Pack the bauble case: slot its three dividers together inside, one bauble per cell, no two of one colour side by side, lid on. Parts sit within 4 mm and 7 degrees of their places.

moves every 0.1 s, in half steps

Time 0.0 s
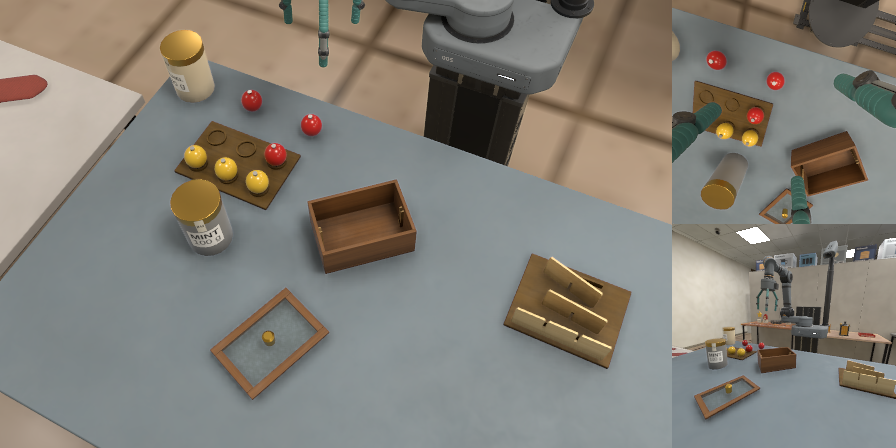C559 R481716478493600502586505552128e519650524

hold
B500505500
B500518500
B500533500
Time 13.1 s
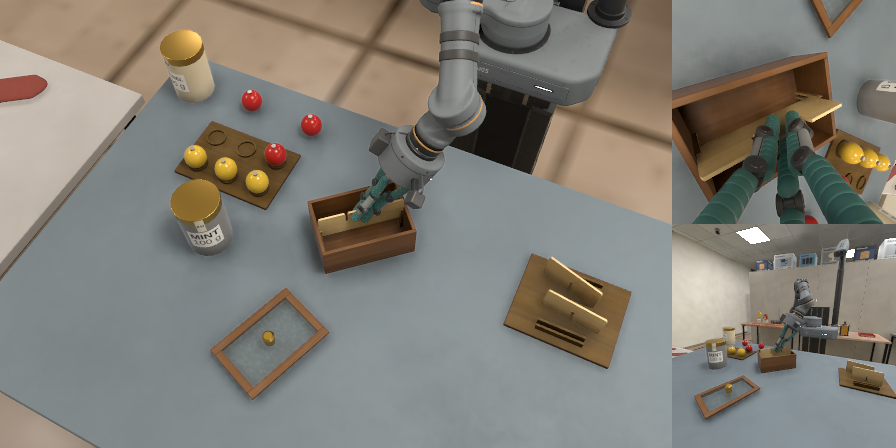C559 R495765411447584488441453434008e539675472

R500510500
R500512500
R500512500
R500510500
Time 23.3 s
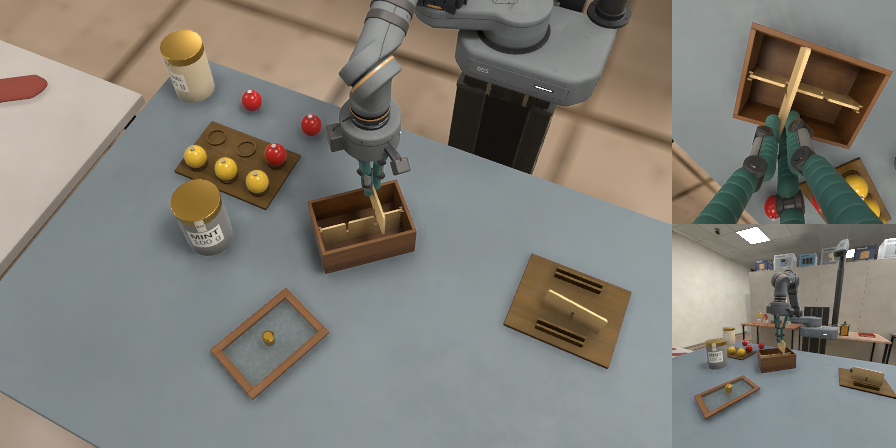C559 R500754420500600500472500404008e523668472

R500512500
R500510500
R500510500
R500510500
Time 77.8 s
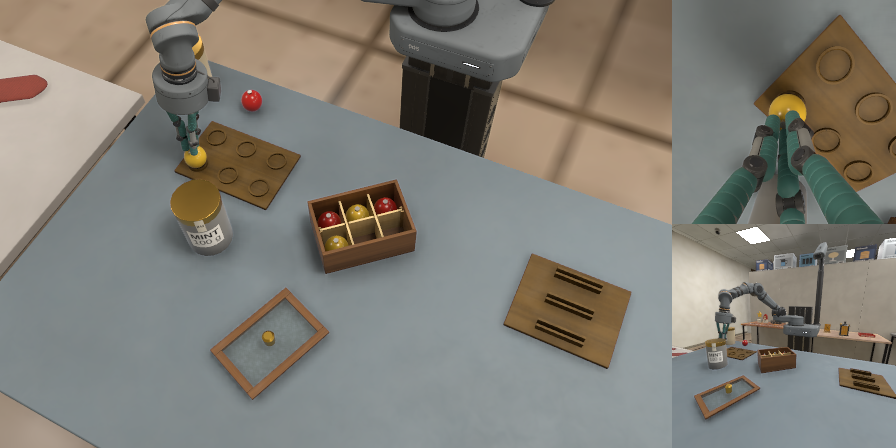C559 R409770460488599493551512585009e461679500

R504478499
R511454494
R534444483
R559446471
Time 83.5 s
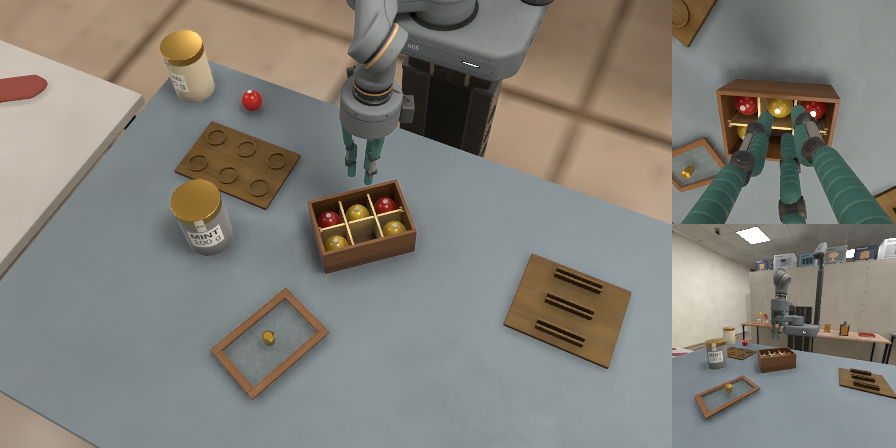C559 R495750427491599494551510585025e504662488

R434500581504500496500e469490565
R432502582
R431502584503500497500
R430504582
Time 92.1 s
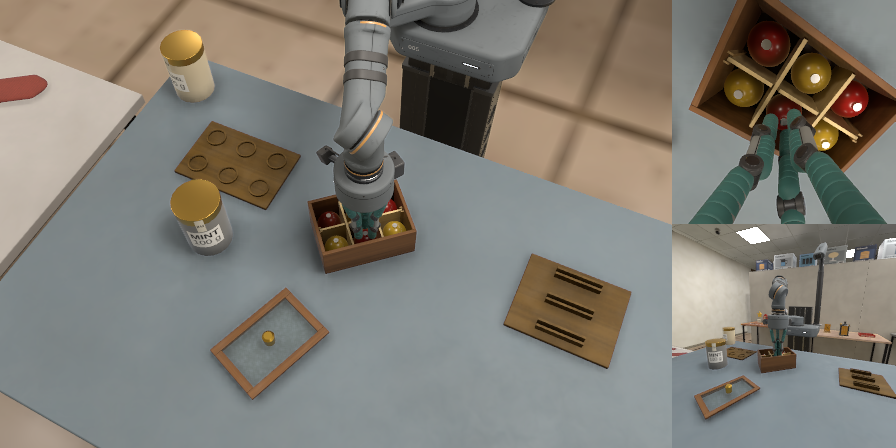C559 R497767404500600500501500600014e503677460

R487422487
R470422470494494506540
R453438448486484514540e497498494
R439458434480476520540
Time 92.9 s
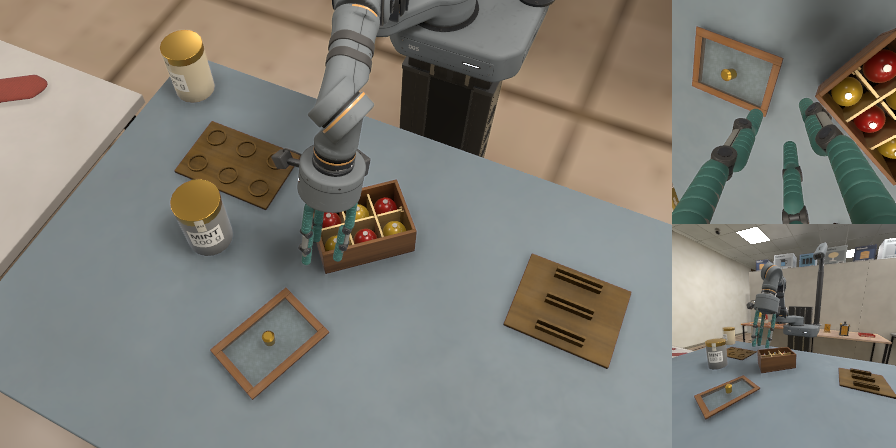C559 R475749382482596477475518595052e500677456

R429520424477476520500
R430526425476476521500e473542490
R433532425476474521500e470550493
R440538432477476520500e472552497
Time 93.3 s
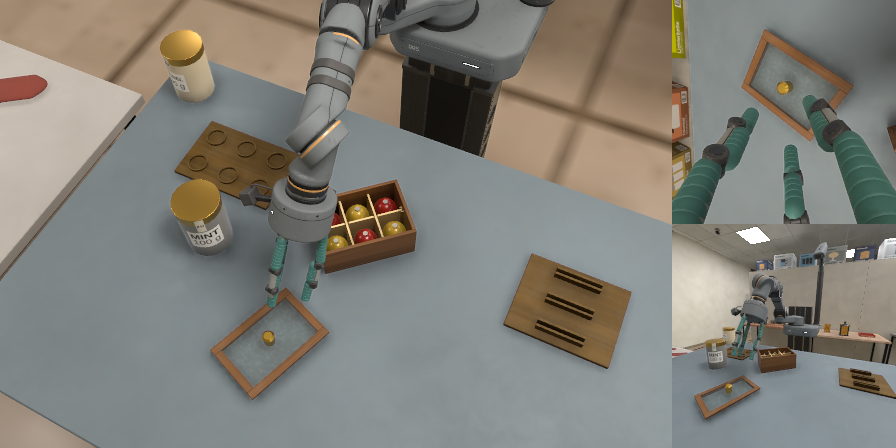C559 R460754366474588459455526585057e494686452

R447542442479480518500e475550500
R463542458483484514500e479546499
R479538473489490509500
R490528487494494503500
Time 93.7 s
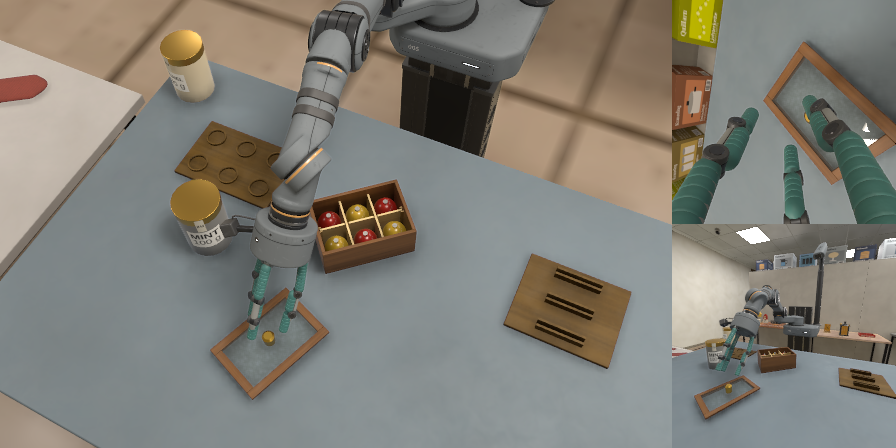C559 R451763356471580447442530576057e490696451

R497514494
hold
hold
hold
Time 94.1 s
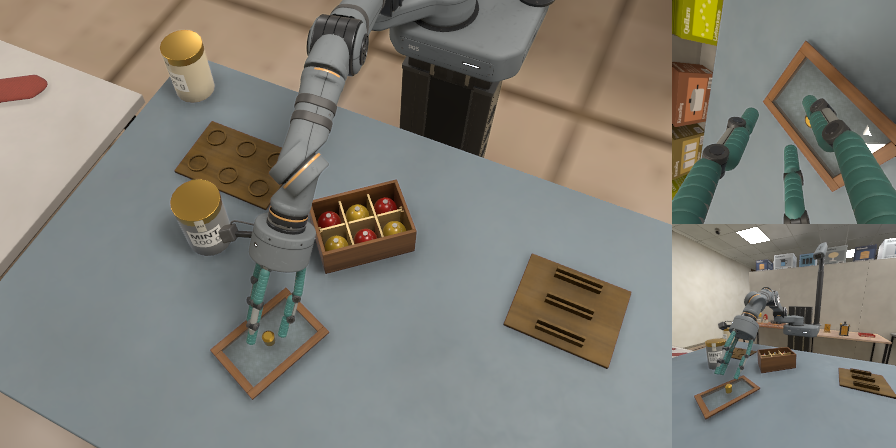C559 R451765355472579446441530575057e489697451

R501524501499500501487
R501544501
R499552501
R499544499
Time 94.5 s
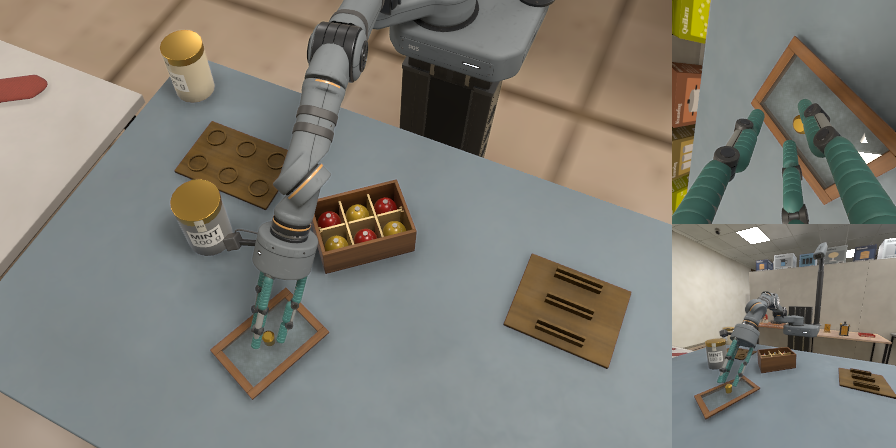C559 R451773356471579445441530575044e489701451

R500534500
R501520501
hold
R500502500
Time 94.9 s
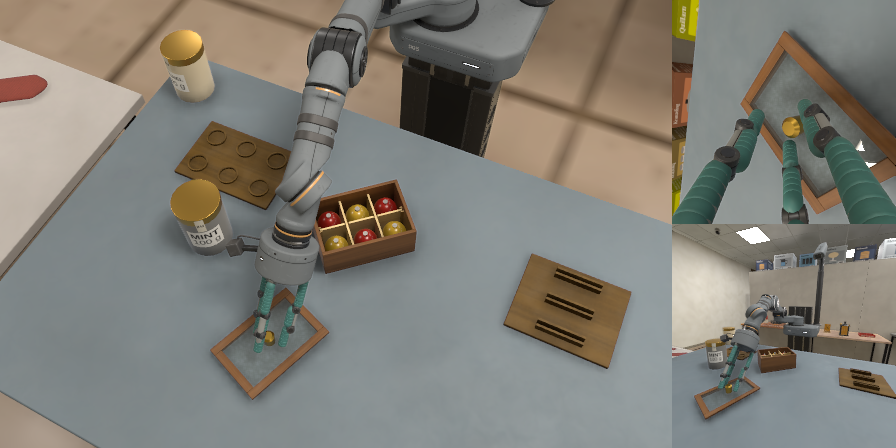C559 R451777356471578445441531575044e489704450

hold
R500500500500500500472
R500500500
hold
hold
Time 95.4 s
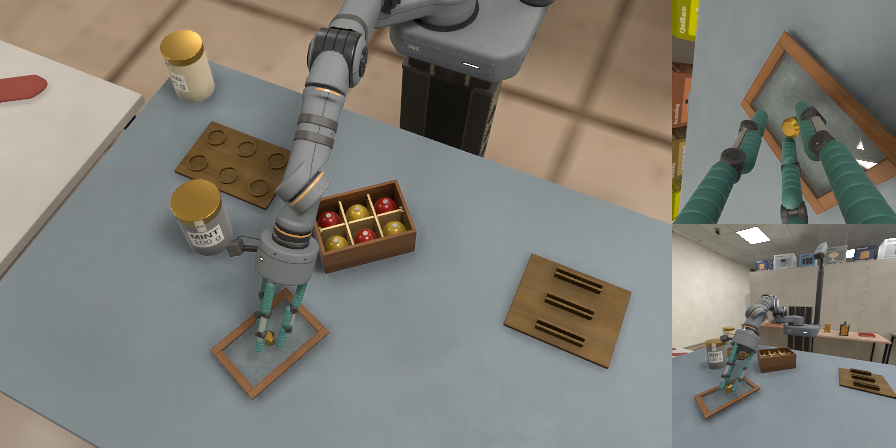C559 R451777356471578445441531575033e489704450

hold
hold
hold
hold
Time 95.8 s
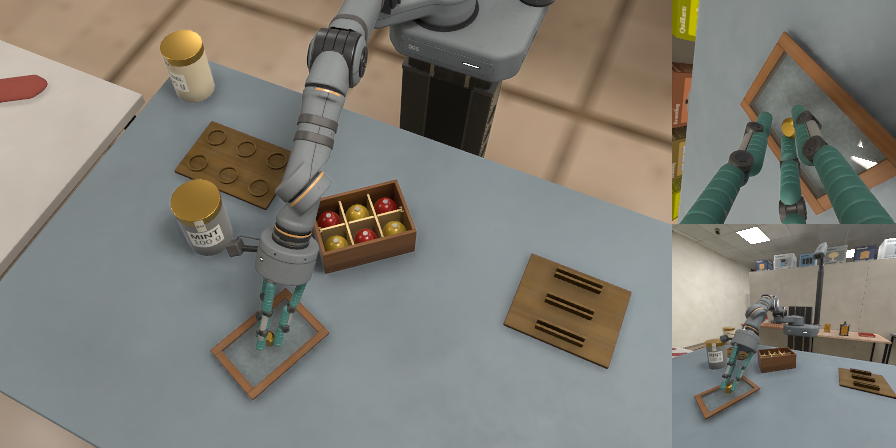C559 R451777356471578445441530575026e489704450

hold
hold
R500478500
R503452503
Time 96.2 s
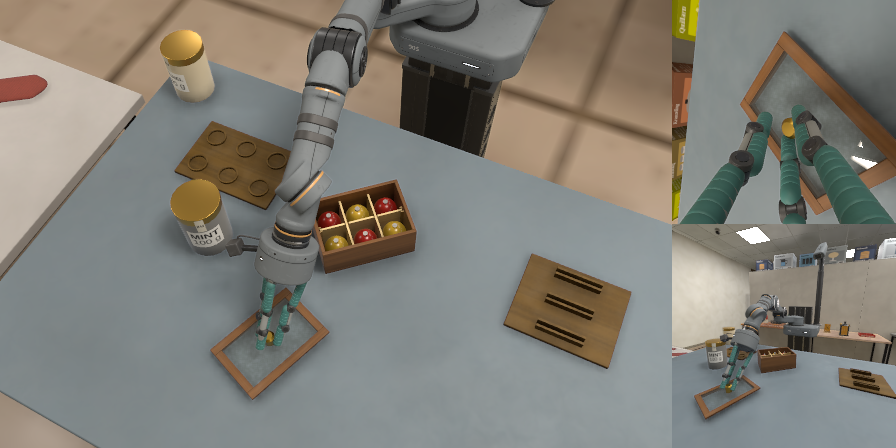C559 R451776356471578445441531575026e489703451

R511432514501504499500
R523424531501508499500e517450531
R538428549500512500500
R548440565500516500500
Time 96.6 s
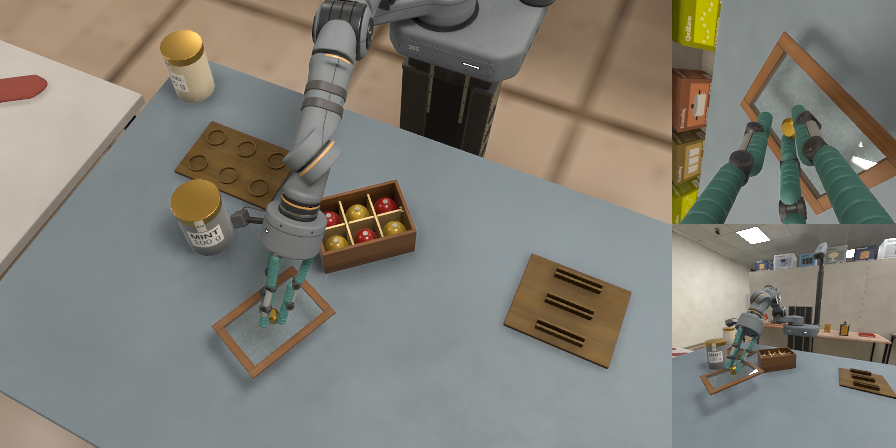C559 R456760362468578447445531578026e493692458

R555450572500520500500
R560460576503522500500
R563468579503520500500
R561474580501520499500e544468558
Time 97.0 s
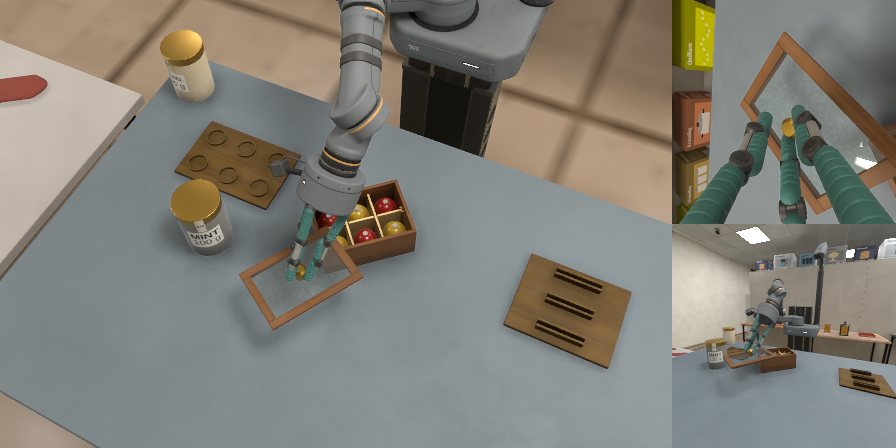C559 R469751378461578452457531585026e502681471

R563478585501522499500
R563484585501522499500
R565490582501520501500
R565496582503520500500
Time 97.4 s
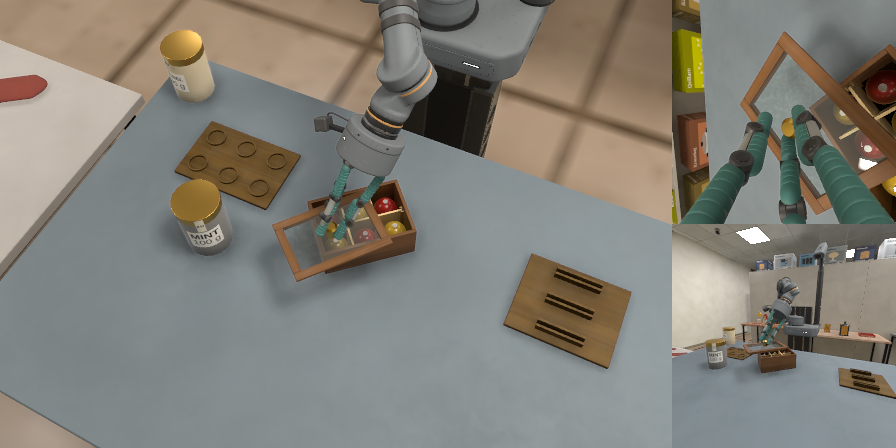C559 R483747396454578458470531590026e512674484

R558506575503520500500
R547514563501516499500
R533524544501510499500
R518526524501506499500
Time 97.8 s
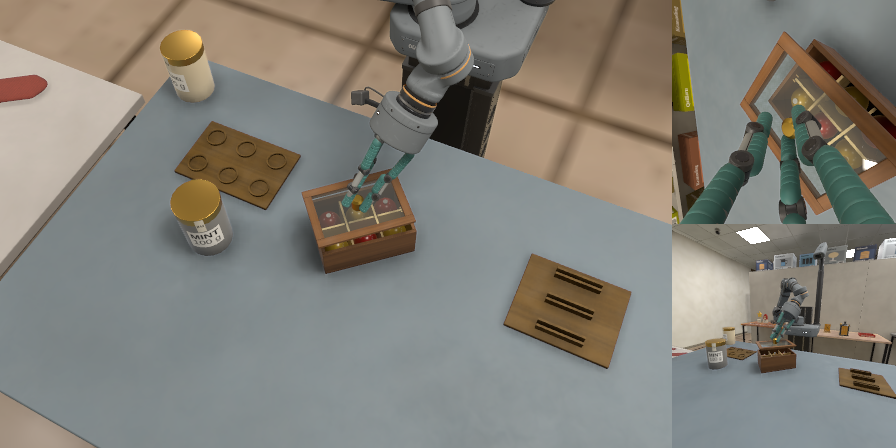C559 R494749409449578464481531593026e519672490

R507518510
R503508503
hold
hold
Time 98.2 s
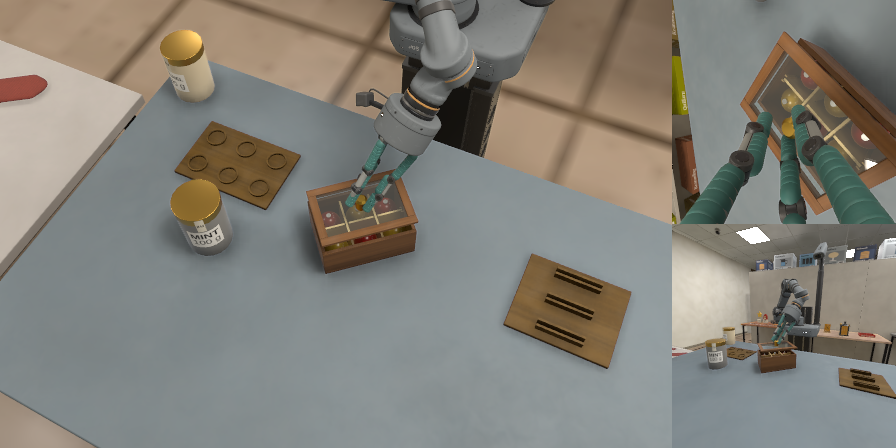C559 R495752411449579465482531594026e520672490

hold
R496500496
R494502492
R494504492
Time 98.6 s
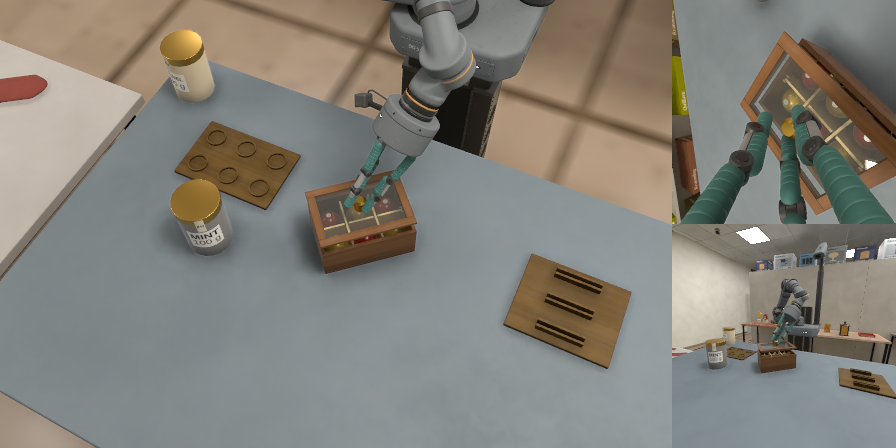C559 R494752410449579465482531594026e519673489

R496504496
R497506497499500501500
R500510500
R500510500
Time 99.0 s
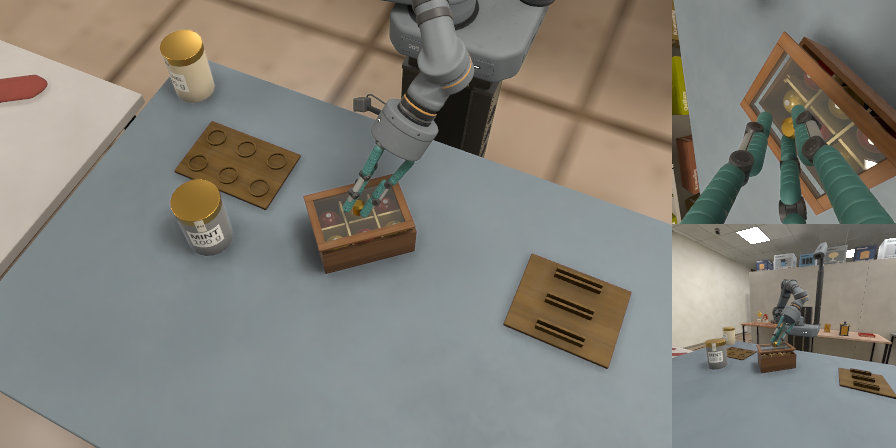C559 R493754409449578464482531593026e520674489

R500510500
R500512500
R500510500
R501510501
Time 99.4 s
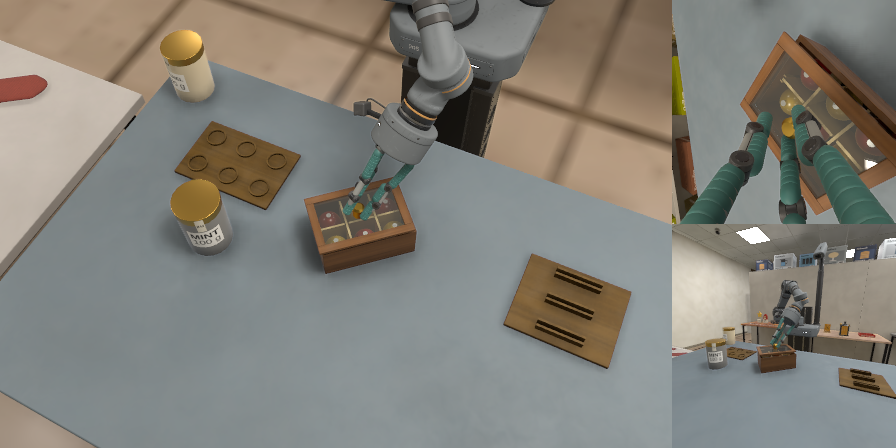C559 R493756409449578464482531593026e520675488

R501510501
R500510500
R500510500
R500512500
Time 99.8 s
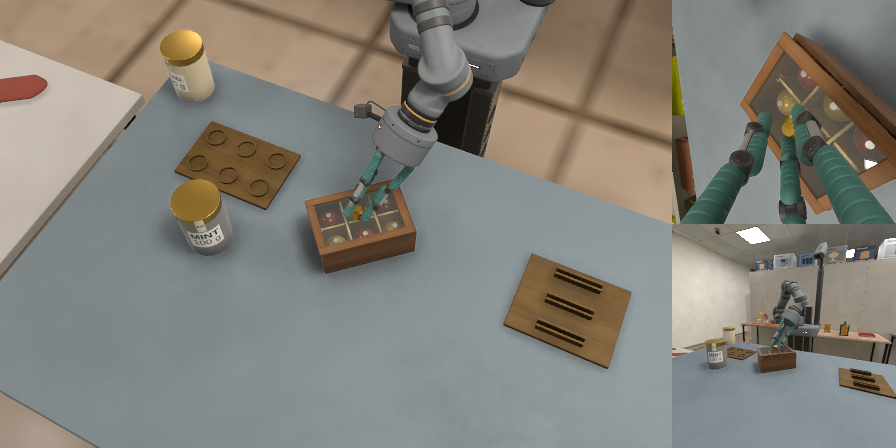C559 R493758409449578464482531593026e520675488

R500500500
hold
hold
hold
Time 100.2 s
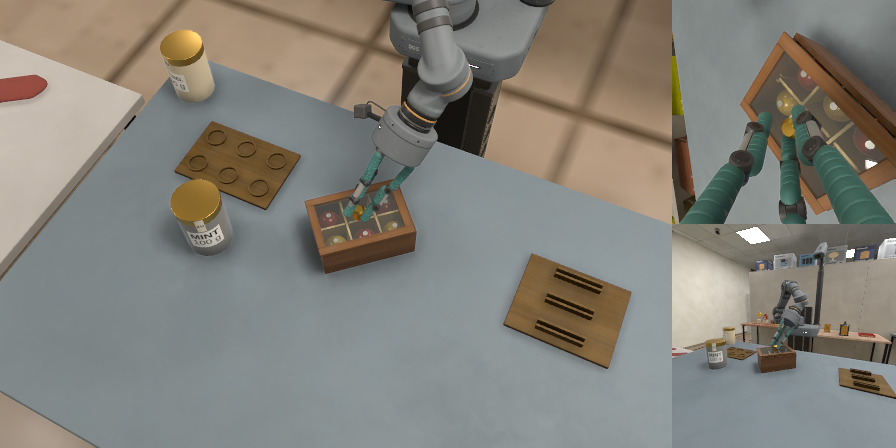C559 R493758409449578464482531593026e520675488

hold
hold
R500480500
R500458500
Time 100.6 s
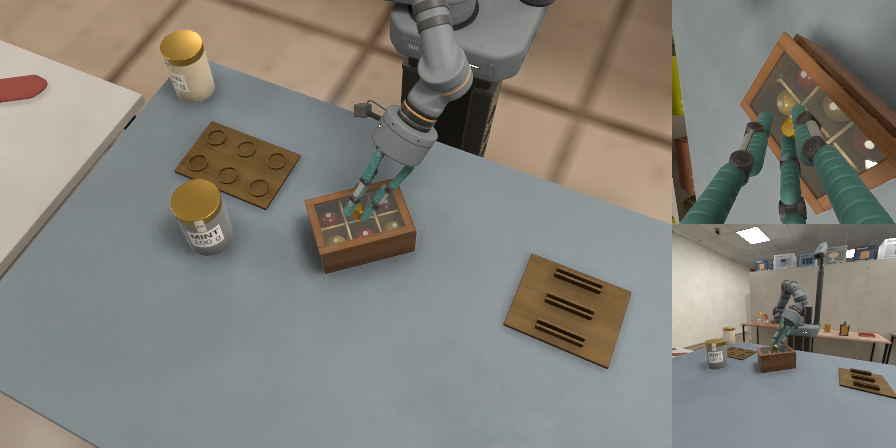C559 R493756409449578464482531593026e520674488

R500450500
R500460500
R500490500
R501518499
